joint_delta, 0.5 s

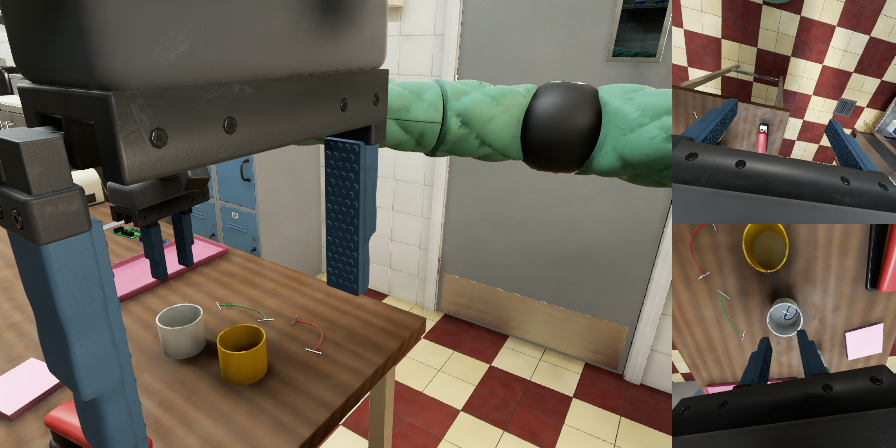R joints 89 14 -82 62 85 -96 40, 981 3 948, 0 0 -100, -13 99 0, 33. L joints 86 48 -60 123 102 -114 76, 611 194 1108, 0 0 -100, 0 100 0, 110. Torso joints 574. Camera 495 298 1210, 56 -74 -37, -80 -60 -1

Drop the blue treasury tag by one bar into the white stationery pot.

R518496512493507477498500 L501499500499501499500500
